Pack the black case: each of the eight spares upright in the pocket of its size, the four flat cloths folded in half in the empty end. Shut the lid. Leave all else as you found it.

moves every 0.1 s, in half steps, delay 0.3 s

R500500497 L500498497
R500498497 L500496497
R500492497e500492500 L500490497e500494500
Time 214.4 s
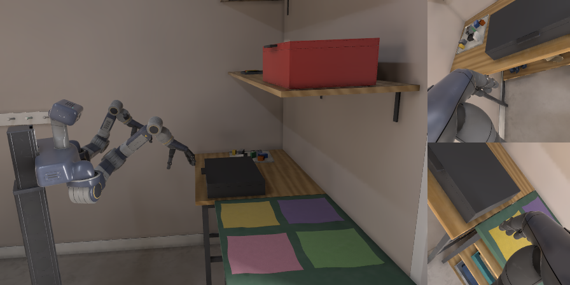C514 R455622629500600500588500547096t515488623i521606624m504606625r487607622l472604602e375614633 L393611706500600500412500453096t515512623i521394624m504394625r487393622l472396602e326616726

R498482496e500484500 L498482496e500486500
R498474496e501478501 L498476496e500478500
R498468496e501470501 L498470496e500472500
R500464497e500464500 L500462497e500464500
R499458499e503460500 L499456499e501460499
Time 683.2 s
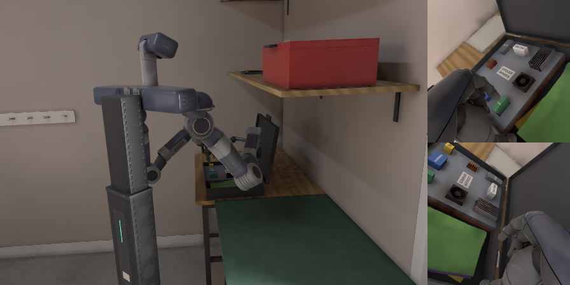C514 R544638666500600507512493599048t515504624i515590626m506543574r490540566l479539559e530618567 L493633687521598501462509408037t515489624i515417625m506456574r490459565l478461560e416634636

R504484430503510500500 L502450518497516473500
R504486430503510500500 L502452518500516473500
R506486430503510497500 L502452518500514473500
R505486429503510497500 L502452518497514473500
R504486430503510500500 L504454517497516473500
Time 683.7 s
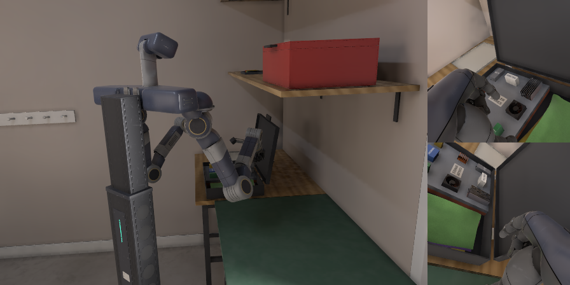C514 R546634647502599511523489597054t515499624i515594625m506543574r490540566l479539559e519626555 L495619692544590495452518414040t515491624i515416625m506456574r490459565l478461560e416634637

R504484430503512500500e452512484 L504454517500516473500
R504484430501512499500 L504454517499514472500
R505486432501510499500 L504454517497514473500
R505488437503508500500 L502458515499514477500
R504488445503508500500 L502462515499512480500
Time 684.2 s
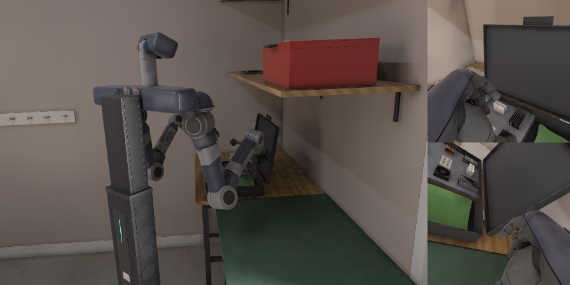C514 R548630628505599514533485593054t515499624i515594625m506543574r490540566l479539559e503631549 L497606697564576486446530421040t515491624i515416625m506456574r490459565l478461560e418633641

R502490459501506499500 L502472510499510483500
R501494472500504500500 L500482506499506489500
R498498485 L499490501500502494500
hold
R499498499
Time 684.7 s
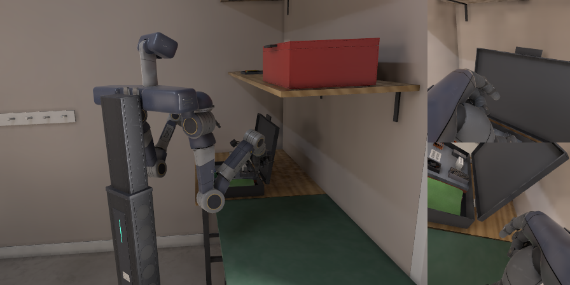C514 R549627614507598516539482590054t515499624i515594625m506543574r490540566l479539559e491634550 L499596700575563477445540427040t515491624i515416625m506456574r490459565l478461560e421631645

L499500499
hold
hold
hold
L500500497
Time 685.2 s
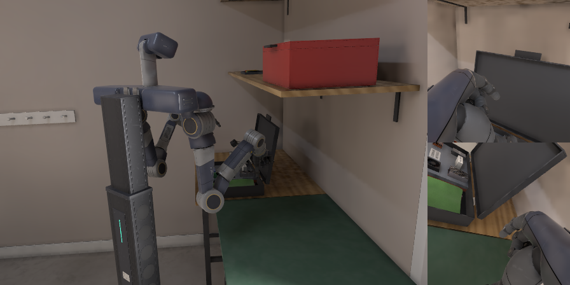C514 R549627612507599516539483590054t515499624i515594625m506543574r490540566l479539559e491634550 L499595701575562477445540427040t515491624i515416625m506456574r490459565l478461560e421631646

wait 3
B500502498
B501507494
B502515487
B504523480
B505530473
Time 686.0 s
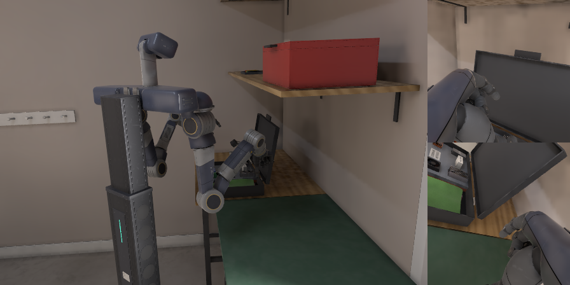C514 R549627612507599516540483590054t515499624i515594625m506543574r490540566l479539559e491634550 L499595700575562477445540427040t515491624i515416625m506456574r490459565l478461560e421631646

B506537467
B507544461
B509550456
B510554451
B511559447
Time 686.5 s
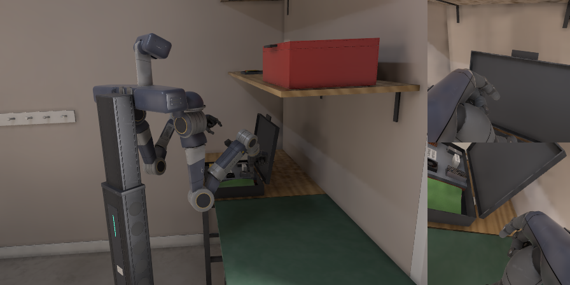C514 R543627613508599515547483587054t515499624i515594625m506543574r490540566l479539559e480634556 L501595705573562471439540432040t515491624i515416625m506456574r490459565l478461560e418631657

B512563444
B512566441
B513567439
B513569438
B514570438
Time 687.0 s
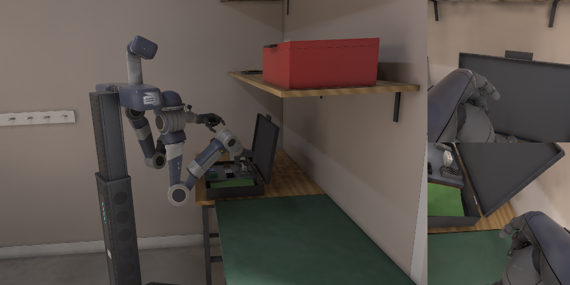C514 R529627616511598514563483576054t515499624i515594625m506543574r490540566l479539559e456634573 L505595714566562457427540445040t515491624i515416625m506456574r490459565l478461560e415631683

B514569438
B513567440
B512565442
B512562444
B511558447
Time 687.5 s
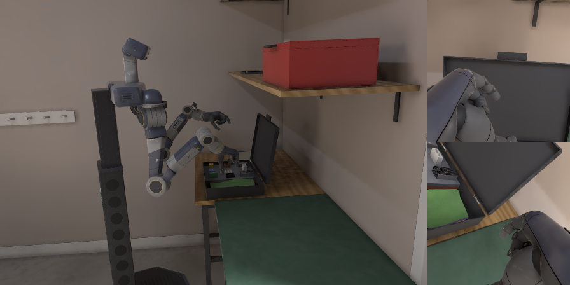C514 R513627624514599511579483559054t515499624i515594625m506543574r490540566l479539559e432634598 L512595726554562443416540463040t515491624i515416625m506456574r490459565l478461560e418631716

B509554452
B508549457
B508543462
B506536468
B505529474
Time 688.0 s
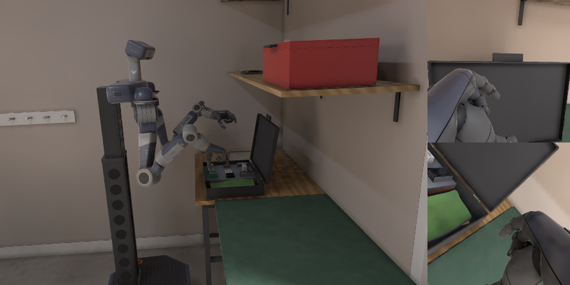C514 R501627634515599507589483542054t515499624i515594625m506543574r490540566l479539559e416634626 L521596733541562433410540482040t515491624i515416625m506456574r490459565l478461560e427631743

B503521480
B502514487
hold
hold
hold
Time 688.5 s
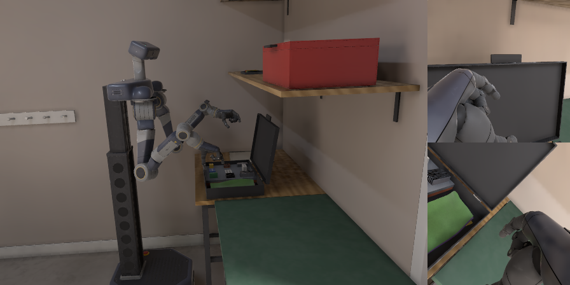C514 R496627641516599505593483531054t515499624i515594625m506543574r490540566l479539559e410634642 L527596737533561428409540492040t515491624i515416625m506456574r490459565l478461560e434631757

hold
hold
hold
hold
hold
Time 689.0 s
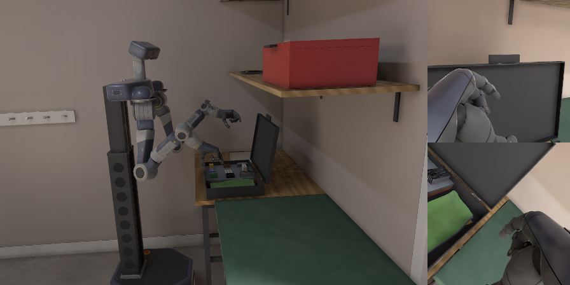C514 R495627640516599506594483530054t515499624i515594625m506543574r490540566l479539559e410634643 L527595736533562428409540493040t515491624i515416625m506456574r490459565l478461560e435631758

hold
hold
Lt500501500i500497500m500500502r500501501
Lt500507501i502491501m499499517r500502510l500500502
Lt500515500i504486500m498480540r499493536l502503519
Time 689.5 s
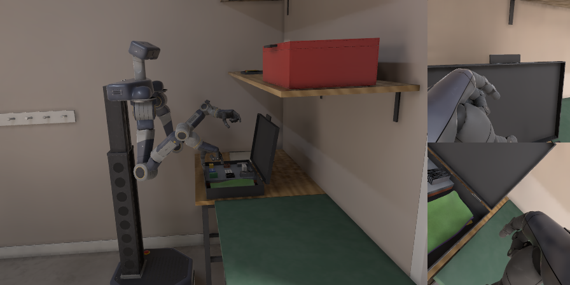C514 R495627641516599506594483530054t515499624i515594625m506543574r490540566l479539559e410634643 L527595737533562428409540493040t515491624i515416625m506456574r490459565l478461560e435631758

Lt500518499i505486500m498456547r496462553l498483543
Lt500514498i504487498m499445533r498437544l494447544
Lm500456511r499448521l490437523
Lm500476500r500467501l495457502
Lm500490499r500486498l499481494
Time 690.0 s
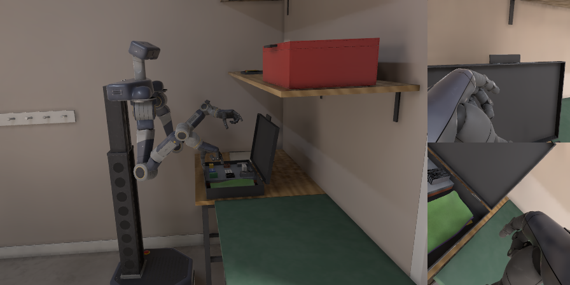C514 R495627641516599506594483530054t515499624i515594625m506543574r490540566l479539559e410634643 L527595737533562428409540493069t515505625i519402626m504439614r489453602l480463581e435631758

Lt500498501i500502501m500503500r500498498l501506502
L504490498t500490501i500511500m500512500r500510499
L515480495501502499500t500489501i500511500r500511500l501511504
L528472490501502496500t500487501i500511500m500512500r500512500l500511500
L535464488501502496500i500511500m500512500r500513500
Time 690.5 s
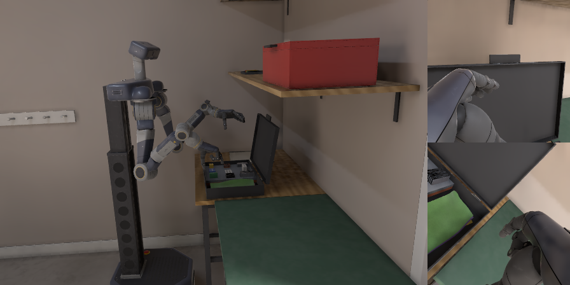C514 R495627641516599506594483530054t515499624i515594625m506543574r490540566l479539559e410634643 L527595737533562428409540493096t515512623i521396625m504395625r487395622l472402606e435631758

L539462487501502496500i500512500m500512500r500512500l499506499
L540464488503504494500t500498498i500511500m500512500r500512500
L542466489503504494500t500493499i500510500m500507500r500505500l500502500
L542468489503502494500t500490500i500505500m500505500r500505500
L543470488501502496500t500489500i500504500m500504500r500504500
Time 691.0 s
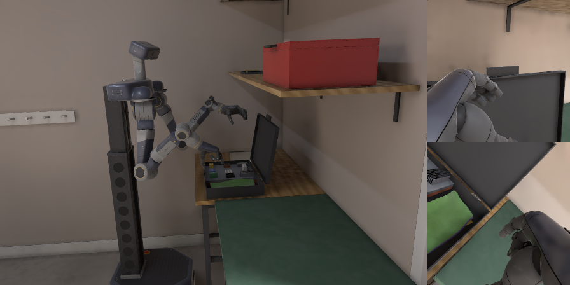C514 R495627641516599506594483530054t515499624i515594625m506543574r490540566l479539559e410634643 L536588734533561428410543495065t515496625i521416626m504416625r488416621l473421609e446627758

L545472486501502496500t500498500i500503500m500502500
L548474489501502496500t501487498i500509498m500505499
L548476492501502496500t500496500i501500500m500501500
L548478492t501486498i500505499m500504499
L551480492500500497500t500501501i500495501m500498501
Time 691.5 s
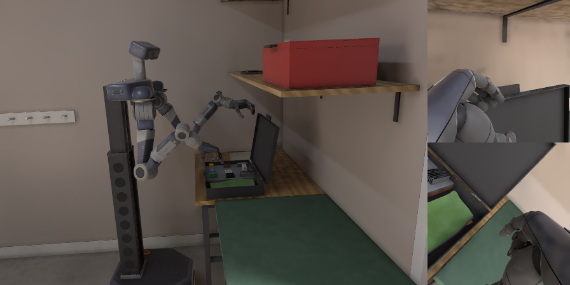C514 R495627641516599506594483530054t515499624i515594625m506543574r490540566l479539559e410634643 L548580730533562429411547499045t515485625i521426626m504425625r488425622l472423609e458619757

L553488489
L553494489
L555498490499496501500
L556502492497494506500
L543508491496490510500
